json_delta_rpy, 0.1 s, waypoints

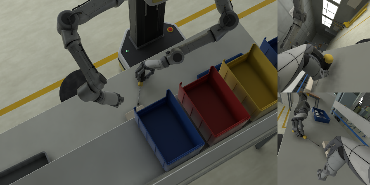R 505 -574 118, -19 6 -98, 60 79 -7, 48, tips 12 8 132, 18 97 134, 6 48 94, -11 41 79. L 429 -358 30, 17 -63 -76, 47 73 -50, 25, tips 15 -29 134, 25 -70 136, 7 -70 135, -11 -65 131. Camera 1202 -792 1878, -35 19 -92, 49 87 -1

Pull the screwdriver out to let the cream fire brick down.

{"right": {"position": {"x": 0.1, "y": -0.2, "z": 0.0}, "grip": 1.00, "thumb": {"thumb_x": -2.6, "thumb_y": -18.1, "thumb_z": 1.3}, "index": {"index_x": 7.3, "index_y": 15.0, "index_z": 0.8}, "middle": {"middle_x": 0.4, "middle_y": 62.8, "middle_z": 41.3}, "ring": {"ring_x": -0.8, "ring_y": 67.5, "ring_z": 52.6}}, "left": {"position": {"x": -0.1, "y": 0.0, "z": 0.2}, "grip": 0.10, "thumb": {"thumb_x": 4.1, "thumb_y": -21.6, "thumb_z": -6.2}, "index": {"index_x": -1.7, "index_y": 14.2, "index_z": -4.5}, "middle": {"middle_x": -0.3, "middle_y": 7.6, "middle_z": -2.7}}}
